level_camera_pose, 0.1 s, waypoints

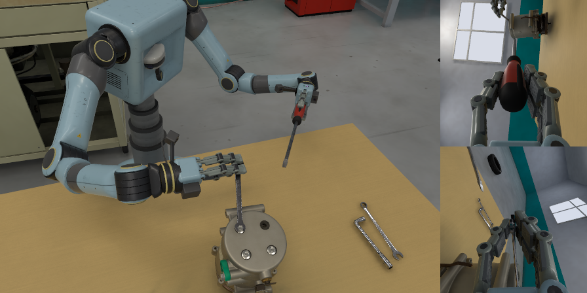R 48 552 572, 94 11 34, 21 -93 -30, 5. L 262 670 949, -31 -10 -95, -3 99 -10, 30. Camera 824, 1 65 76, 100 -1 0
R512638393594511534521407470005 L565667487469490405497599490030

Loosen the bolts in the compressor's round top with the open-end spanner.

R512638395590514540527408472000 L565667487469490405497600491001
